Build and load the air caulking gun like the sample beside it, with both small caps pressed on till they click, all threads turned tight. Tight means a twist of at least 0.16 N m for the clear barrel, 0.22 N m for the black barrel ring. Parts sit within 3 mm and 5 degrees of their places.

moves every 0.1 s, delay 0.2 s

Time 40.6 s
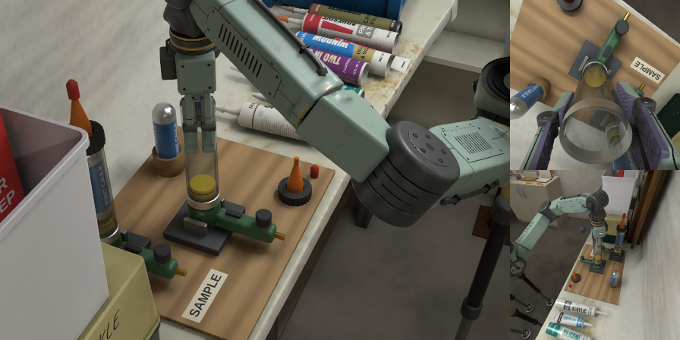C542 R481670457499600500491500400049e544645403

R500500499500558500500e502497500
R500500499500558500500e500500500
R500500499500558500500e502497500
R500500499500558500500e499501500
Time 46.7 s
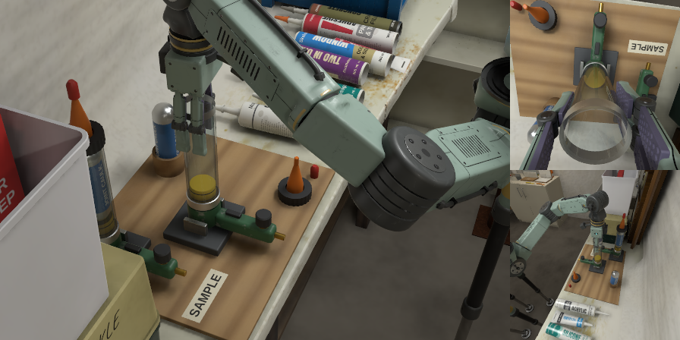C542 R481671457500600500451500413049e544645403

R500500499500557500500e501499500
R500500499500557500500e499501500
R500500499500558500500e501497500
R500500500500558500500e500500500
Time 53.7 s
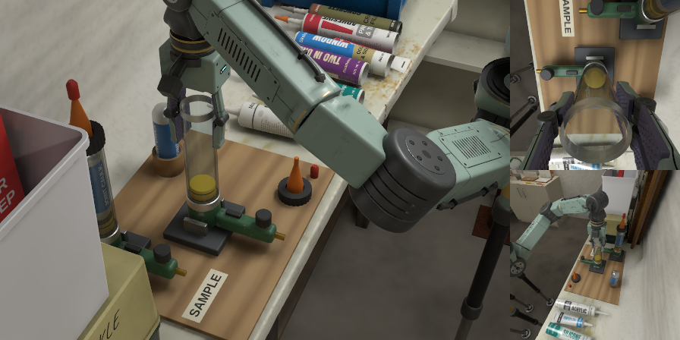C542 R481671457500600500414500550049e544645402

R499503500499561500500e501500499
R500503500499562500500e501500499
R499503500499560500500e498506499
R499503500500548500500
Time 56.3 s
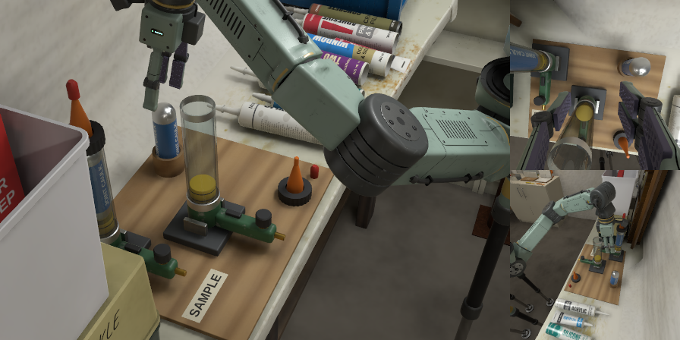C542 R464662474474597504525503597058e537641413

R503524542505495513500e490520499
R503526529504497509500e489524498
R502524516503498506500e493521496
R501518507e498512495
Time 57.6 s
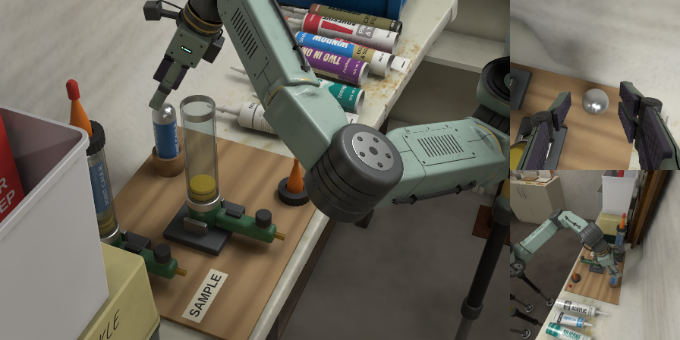C542 R464679493454588507516500599058e532653412

R500522500e501508495
R500516500
R500511500
hold
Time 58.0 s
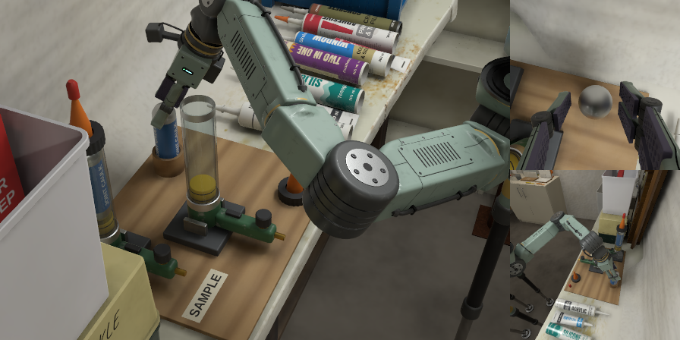C542 R464689493454588507516500599058e532657410

R500502500
hold
hold
R500500500500500500482
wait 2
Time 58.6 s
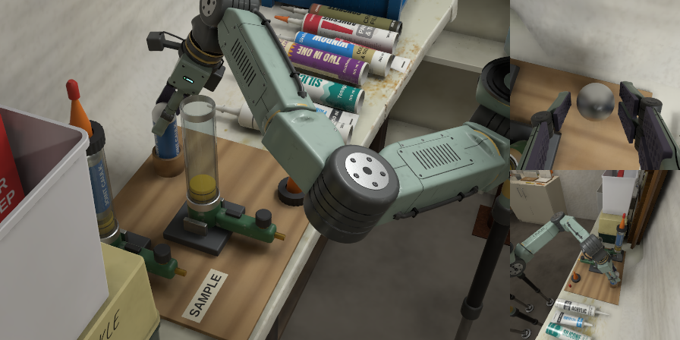C542 R464691493454588507516500599058e532658410

hold
hold
hold
R500495500
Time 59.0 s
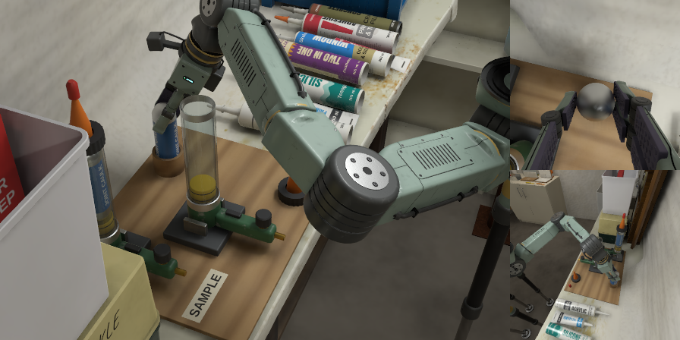C542 R464691493454588507516500599040e532658410

R500485500
R500471500
R501458500
R500446500e503472511
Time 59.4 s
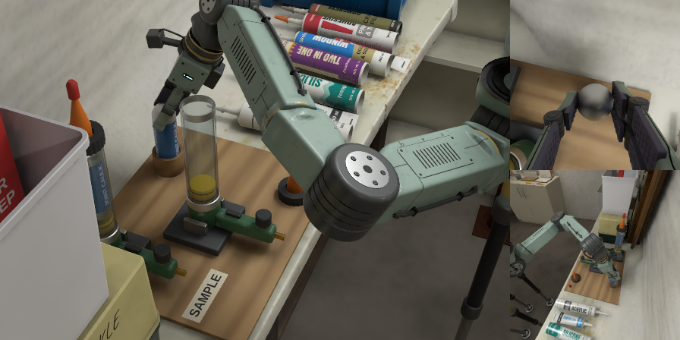C542 R464687493454588507516500599040e532656411

R500439500e504468514
R501434499e505468516
R503432496e507468516
R506435487e511471510
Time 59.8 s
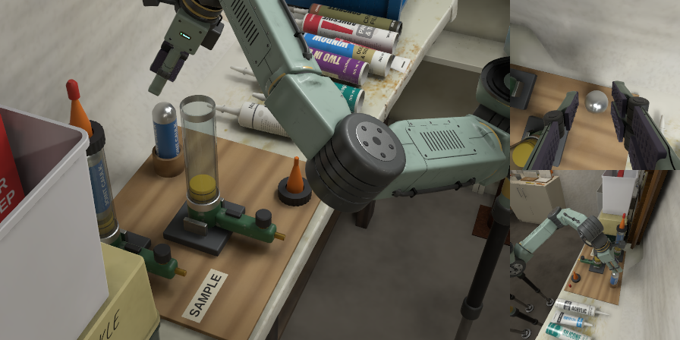C542 R464665493454588508516500599040e533644416

R511439477e515474503
R516449467e519481492
R520457458e523486484
R523464452e525491479
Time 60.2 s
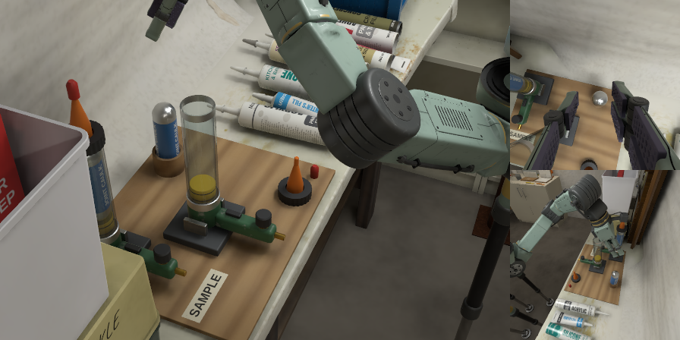C542 R467641488454588508517500599040e537635419

R524470451e525495478
R522479455e523499478
R519490460e520504478
R513502470
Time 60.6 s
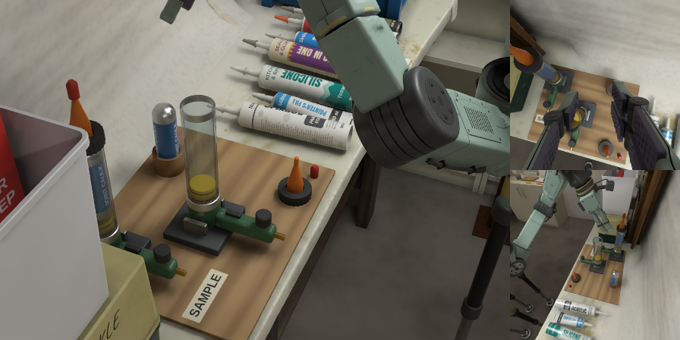C542 R477623467454588508517500599040e549630409

R507511483
R503512494500500500500
hold
hold
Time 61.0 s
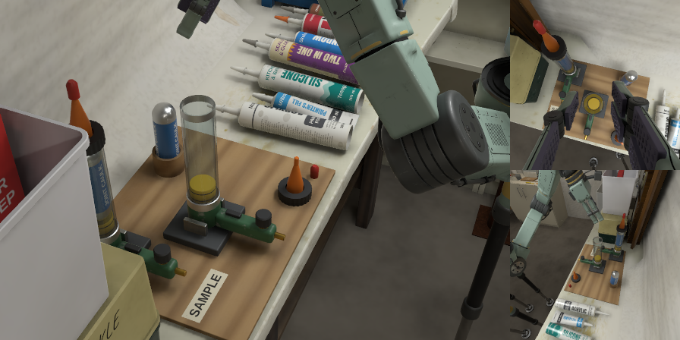C542 R482624457454588508517500599040e553634403

R500500500
hold
R498504503
R495511509
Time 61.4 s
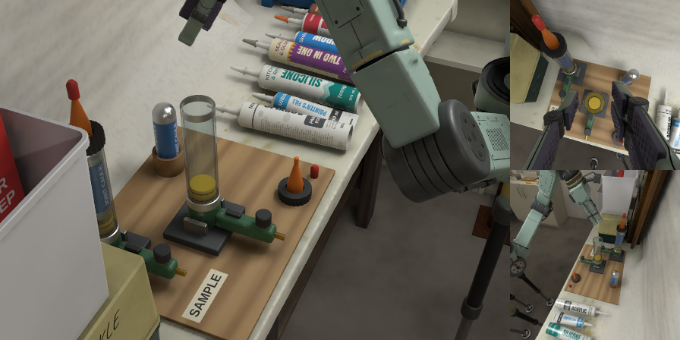C542 R482625457453588508517500599040e553634402

R491520517500500500518
R487529525e488509504
R484538533e485510506
R482543538e481512509
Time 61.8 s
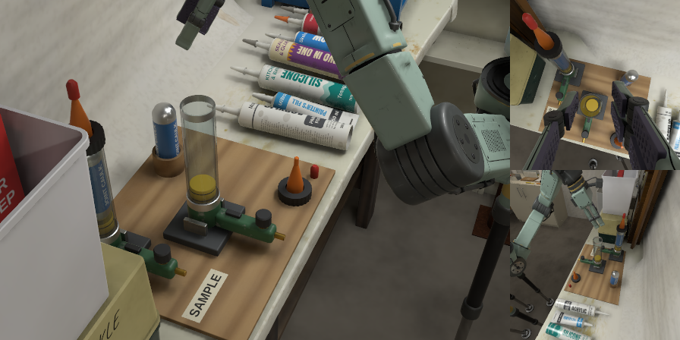C542 R480631462453588508516500599041e549637403

R480546540500500500500e477514512
R479548541e476515514
R480548539e477516515
R483547535e479516514
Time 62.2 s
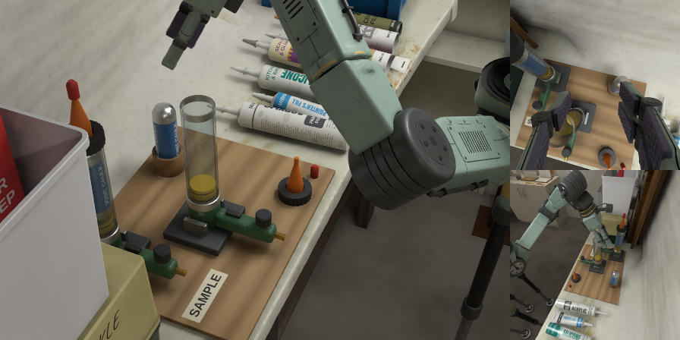C542 R472649477454588507516500599058e540642408

R486543528e483516511
R490538521e487515507
R494531513
R497523507
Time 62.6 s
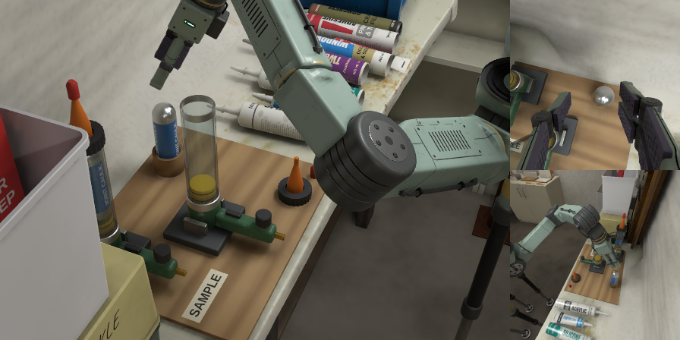C542 R465668491454588507516500599058e533649413

R499514502
R500505500
hold
R500500500
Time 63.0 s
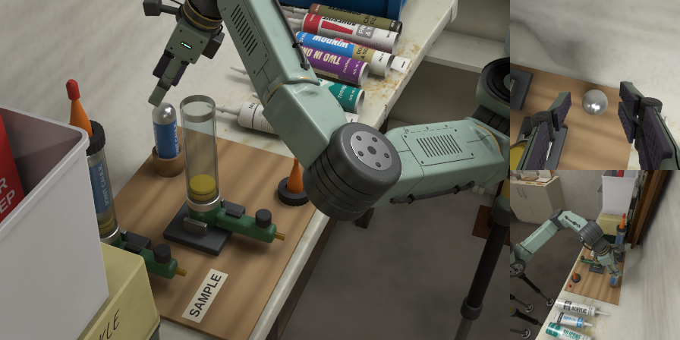C542 R464676493454588508516500599058e532652413

hold
R500503500
R500509500
R500516500
R500522500
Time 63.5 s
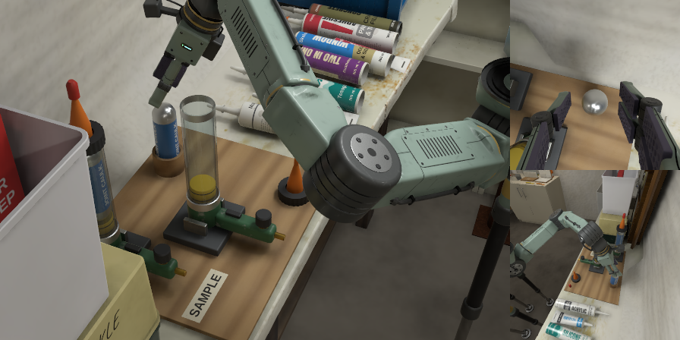C542 R464677493454588508516500599058e532652413

R500525500e500510495
R499523500e501508495
R500518500
R500514499
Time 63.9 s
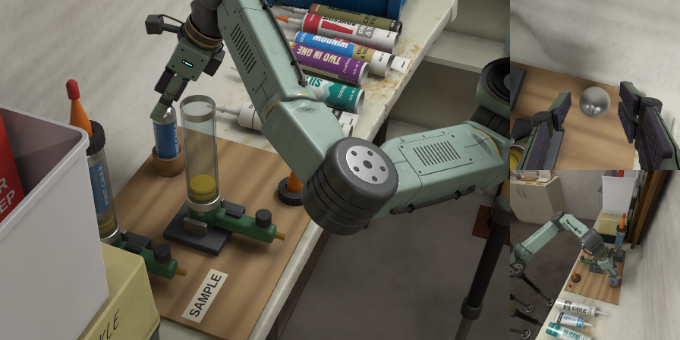C542 R464686493454588508516500599058e531657411

R500508500
hold
hold
hold
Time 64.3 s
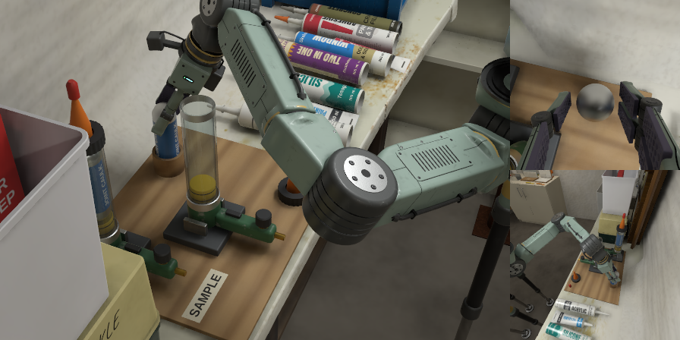C542 R464691493454588508516500599058e531659410

R500500499500500500481
hold
hold
hold
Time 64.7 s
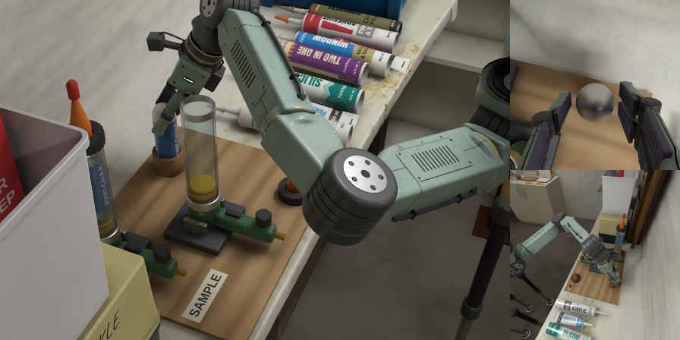C542 R464691493454588508516500599051e531659410

hold
R500500500500500500497
hold
hold
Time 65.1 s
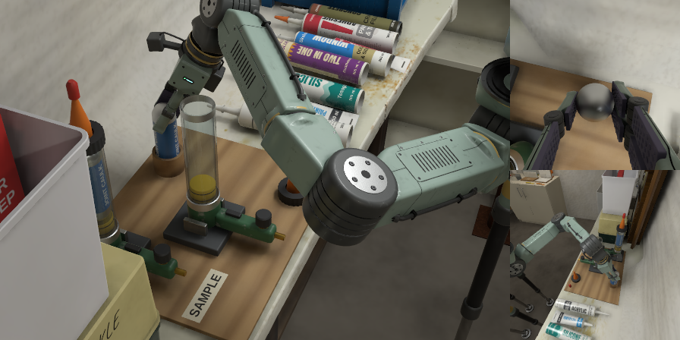C542 R464691493454588508516500599039e531659410

R500499500500500500496
R500495500500500500508
R500489500
R501483501
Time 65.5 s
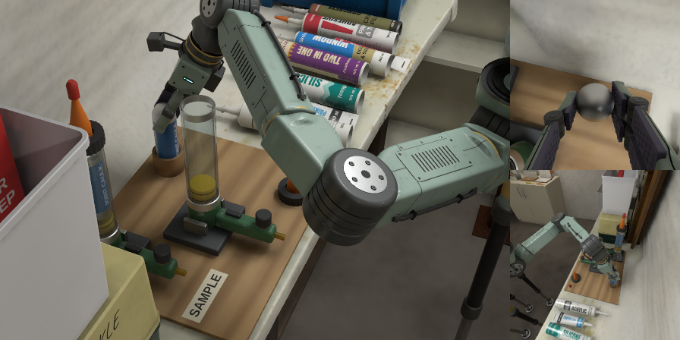C542 R464691493454588508516500599039e531659410

R501478501
R500478500
R500479499
R500483500
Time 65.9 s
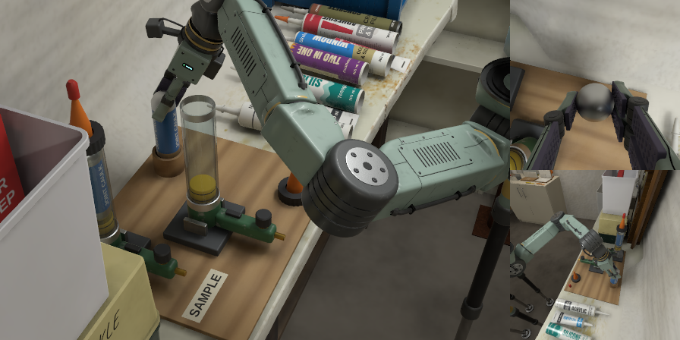C542 R464683493454588508516500599039e531656411

R500487500e501491503
R500492500e502493501
hold
hold
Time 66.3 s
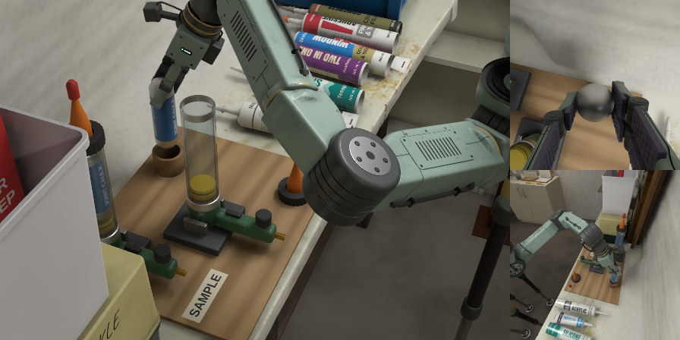C542 R464678493454588508516500599039e532652412

hold
R500490500
R501479500
R501465500
R501454499e503477510
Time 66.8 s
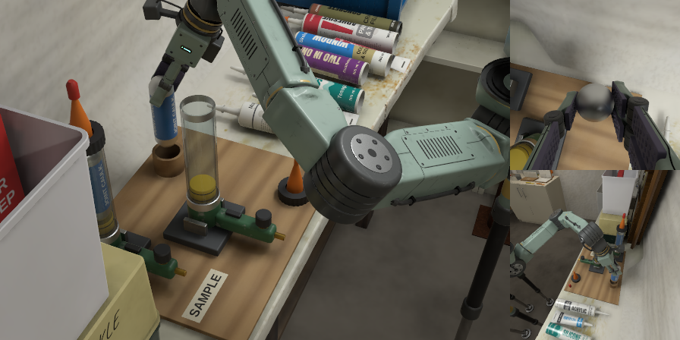C542 R464675493454588508516500599039e532651413

R504444492e507472509
R508440485e511472506
R512440476e516475499
R515447468e519479493
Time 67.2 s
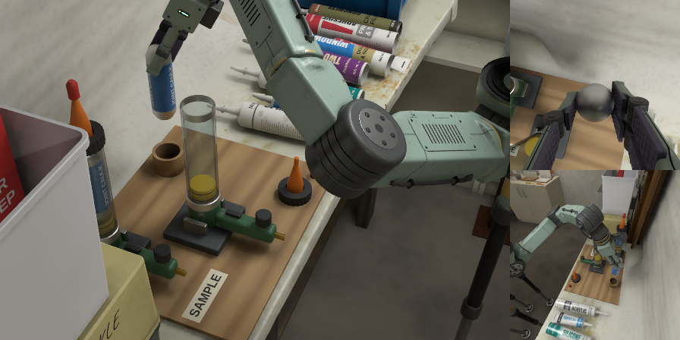C542 R465656491454588508517500599039e534641417

R519453460e522484487
R521459456e523488484
R521464457e523490484
R520469459e522492485
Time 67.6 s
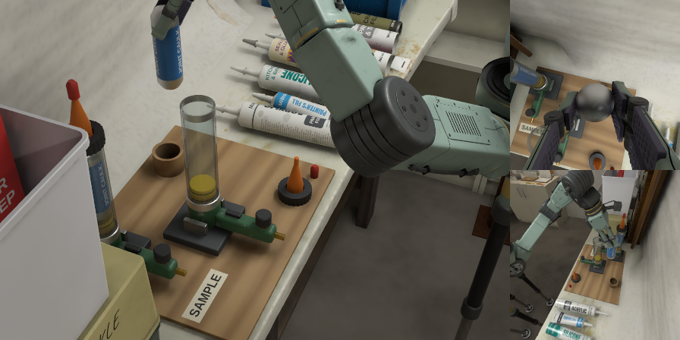C542 R472634477454588508517500599039e543634412

R518479463e519497485
R515490468e515502485
R510503478e510507486
R504510490e505508490
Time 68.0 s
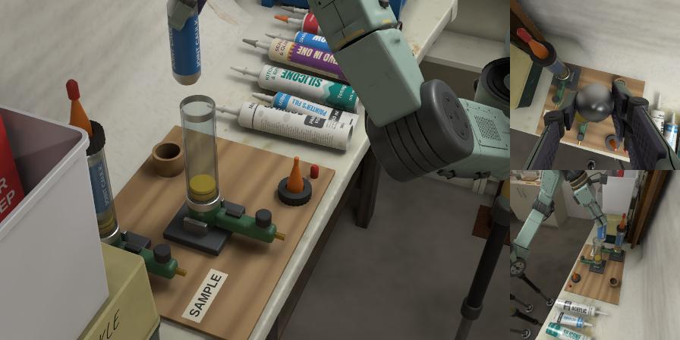C542 R480623460453588508517500599039e551632405

R501509498
hold
hold
R500499500
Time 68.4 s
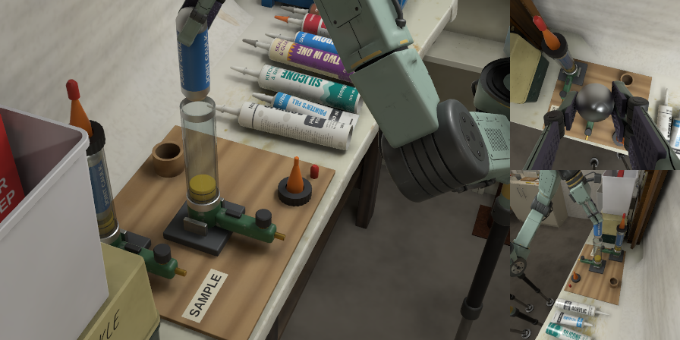C542 R482626456454588508516500599039e553635403

R500500500
R500504500
R501508501499500500500
R500513501
R500516501
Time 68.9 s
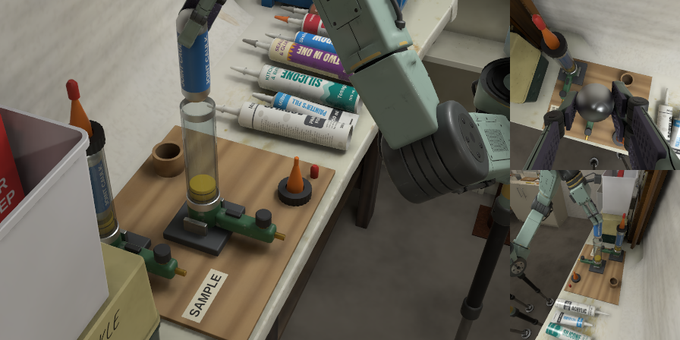C542 R482627456454588508516500599039e552636402

R500518500
R501519499
R501519499e502510492
R500519500e503509492
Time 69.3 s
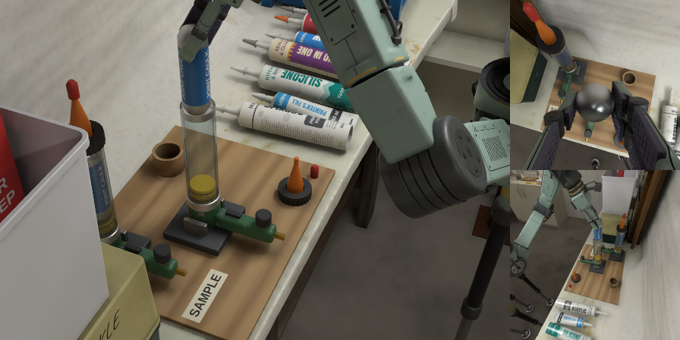C542 R482634457454588507516501599039e552641399

R500518500
R500519500
R500519500
R501518500
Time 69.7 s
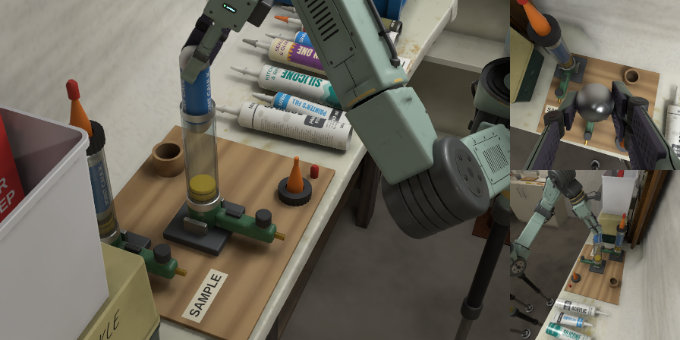C542 R482642457454588507516501599039e553645396

R501515500e505505494
R501513500e509500494
R500510500e510497495
R500508500e508497497
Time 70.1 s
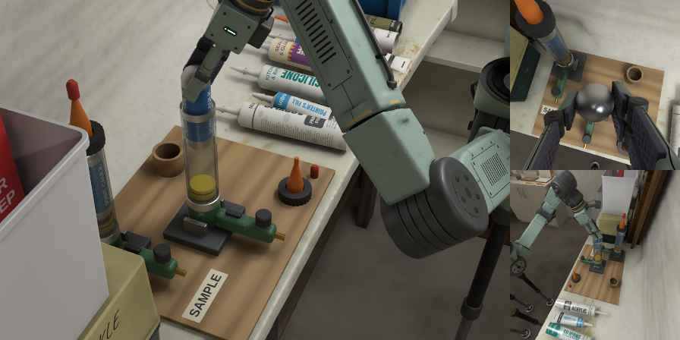C542 R482649457454588507516501599039e554648393

Re505497498
hold
R501499500
hold
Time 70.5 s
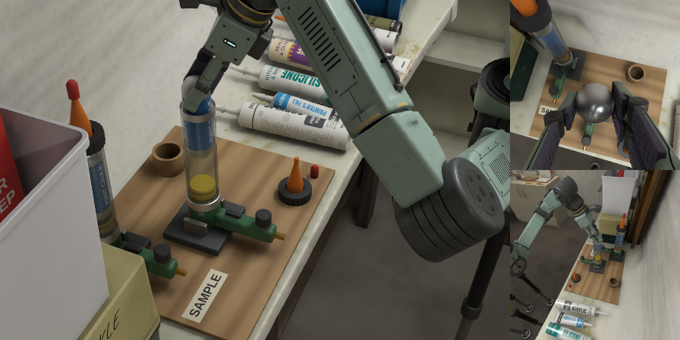C542 R482652457454588507516501599039e557647392

R500500500500500500512
hold
hold
hold
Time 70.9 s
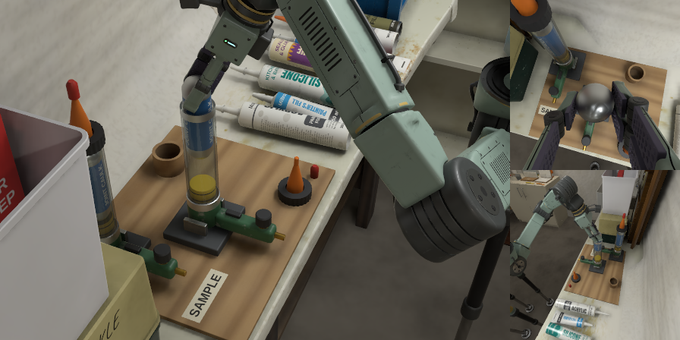C542 R482652457454588507516501599042e557647392

hold
hold
R502492500501499499500
R506486501501498498481
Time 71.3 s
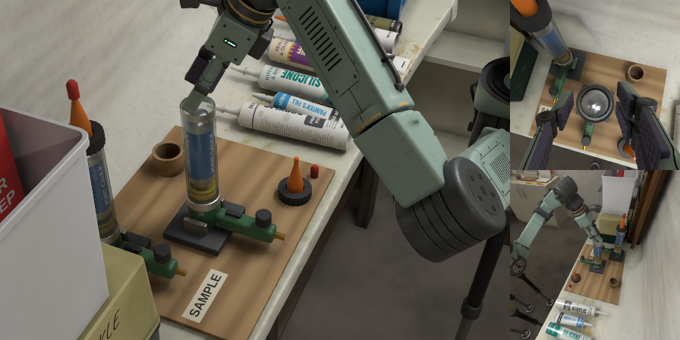C542 R482652457454588507516501599051e557647392

R520494504503496495500
R534510506504494491500e510499495
R544527508506490487500e513505490
R547536510507487484500e512508490
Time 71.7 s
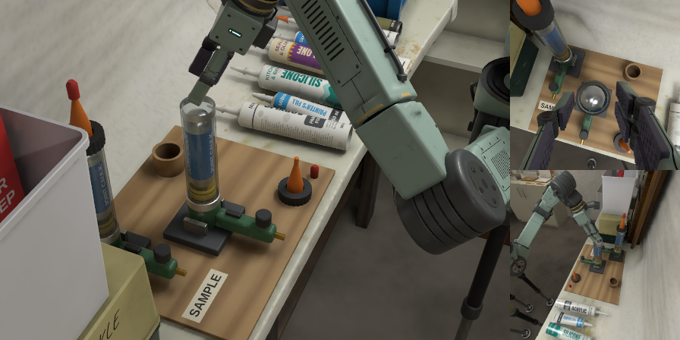C542 R487650458458590508512497599043e558645392

R547543514507484482500e509509491
R544545518507482480500e505507495
R541544524506481479500e500503499
R538544530505480478500e495500503
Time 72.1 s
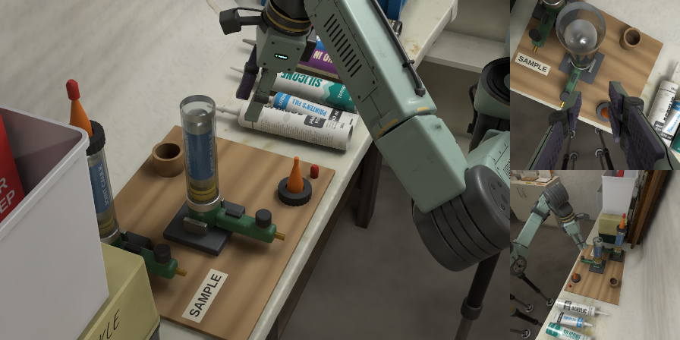C542 R506665463476597510491488599032e563649388

R533544535504480478500e488498507
R528543537503482480500e482498511
R524542535501484482500e480500511
R521541531500487485500e480503511
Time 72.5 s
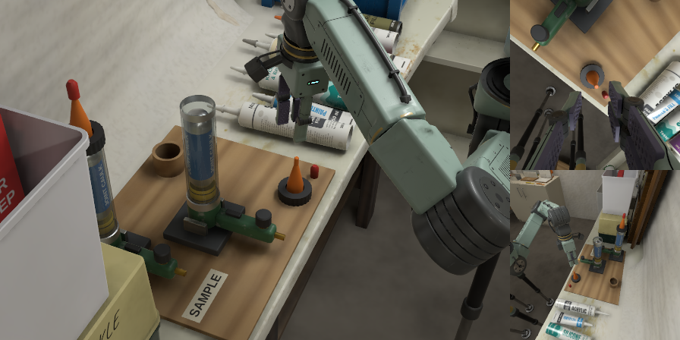C542 R520683475502599513461489591032e558648391

R515536524500490488500e483506508
R510531516501493492500e488508505
R506524509501496495500e492508502
R503517504501498497500e496507500
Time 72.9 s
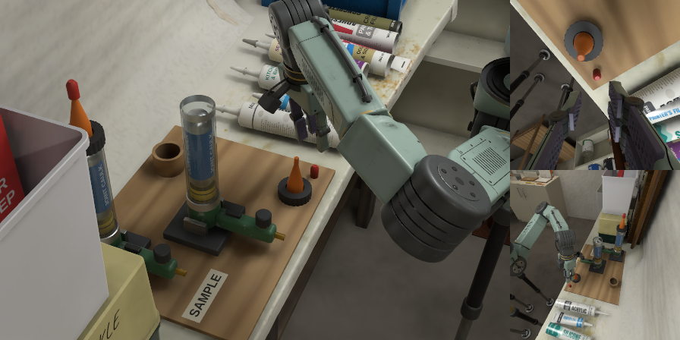C542 R528699487519597515444498583032e551650395

R500509502500499499500
hold
R500500500
hold
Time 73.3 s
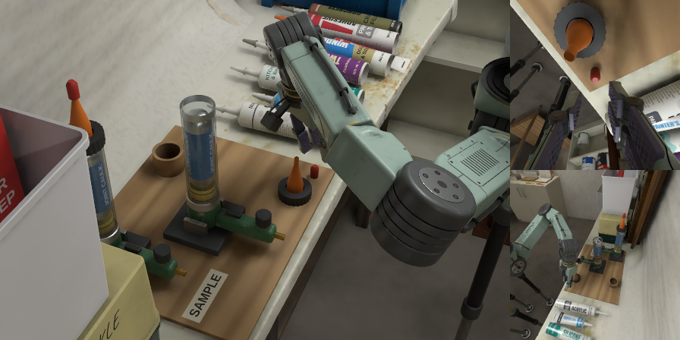C542 R529705488523596516442500581032e550651395

R500501499
R500507499
R501514499
R501519500
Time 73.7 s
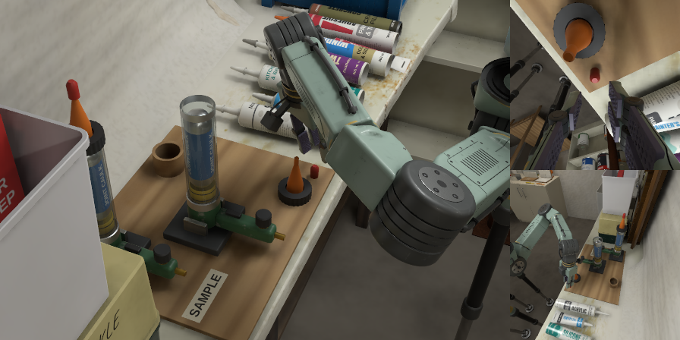C542 R529705488522596516442500581032e550652395

R500521500e498508498
R499518500e499505499
R500512500
R500506500
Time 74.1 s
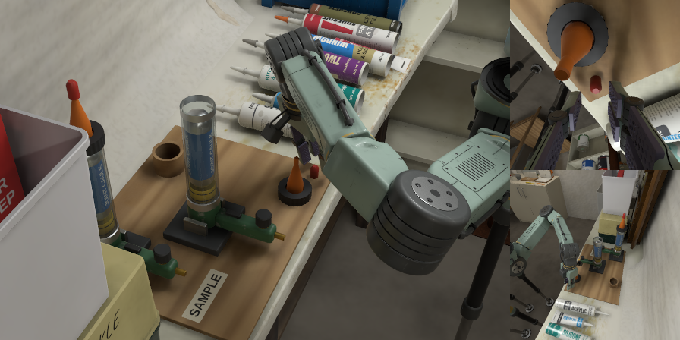C542 R529713488522596516442500581032e549655394

hold
hold
hold
R500500500500500500468
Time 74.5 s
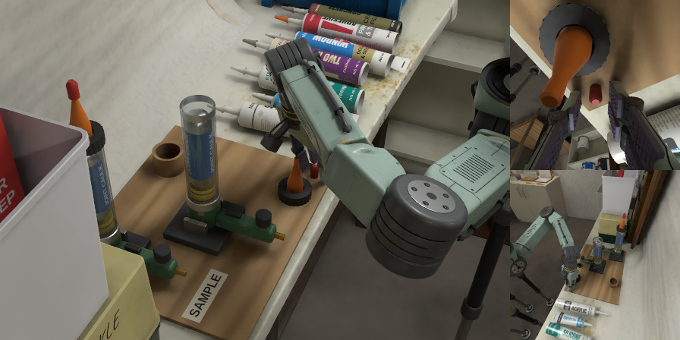C542 R529715488522596516442500581032e549656394

hold
hold
hold
hold
hold
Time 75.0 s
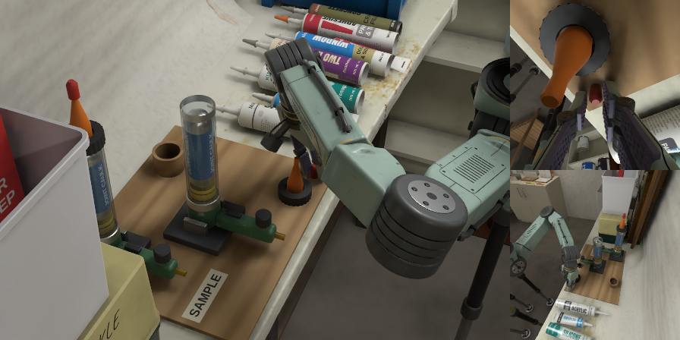C542 R529715488522596516442500581014e549656394

hold
hold
R500495500
R500486500500499500500
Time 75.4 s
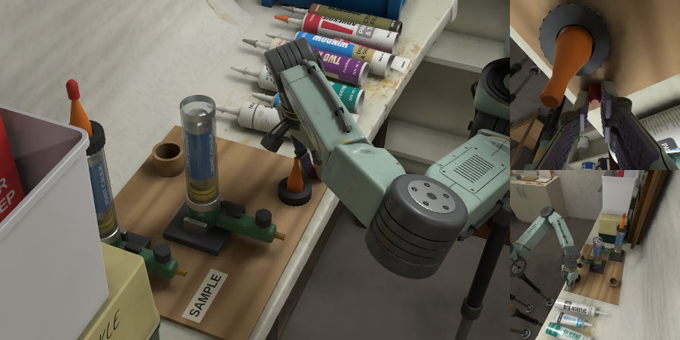C542 R529715488522596516442500581014e549656394

R499472499500496500500e507487499
R498460498500493500500e511480499
R495452494500489500500e510488498
R490449488500487499500e509497495
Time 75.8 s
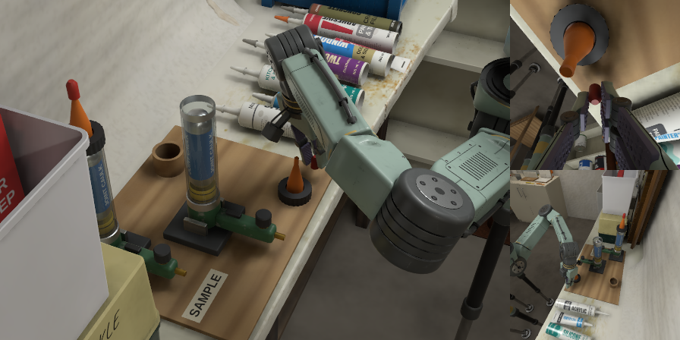C542 R529705488521596517437500578014e551651394

R485459481500487499500
R480473476500490499500
R482489478500493500500
R487502485500496500500
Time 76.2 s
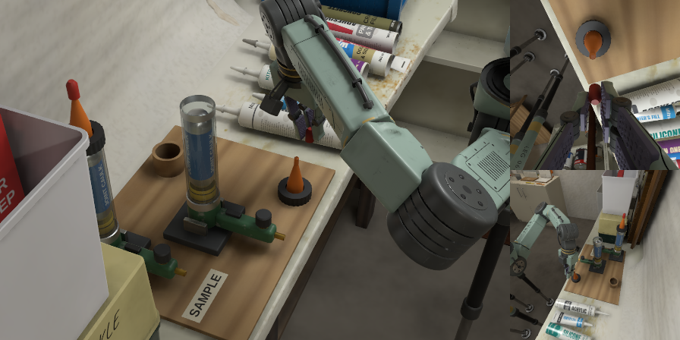C542 R523688481518596521425500566014e556650392

R493506492
hold
R500501499
hold
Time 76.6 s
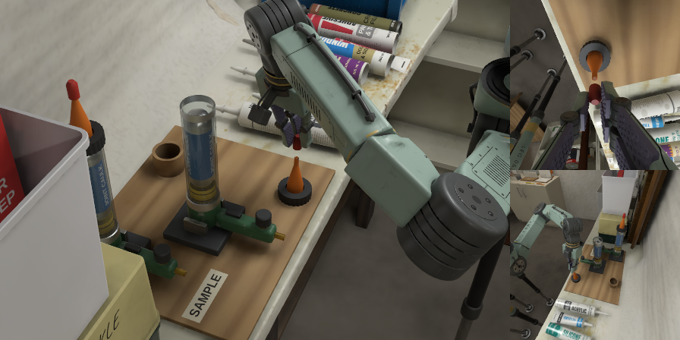C542 R520689476518596522423500563014e558651390

hold
R500504500
R500508500e501500500
R500511500
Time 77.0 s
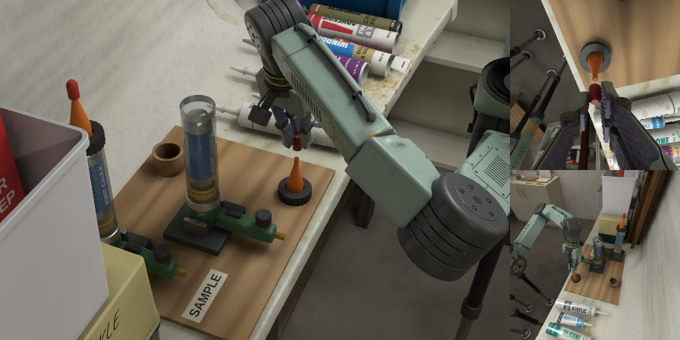C542 R520689476518596521423500563014e558652390

R500512500
R500512500
R500511500499500500500
R500509500
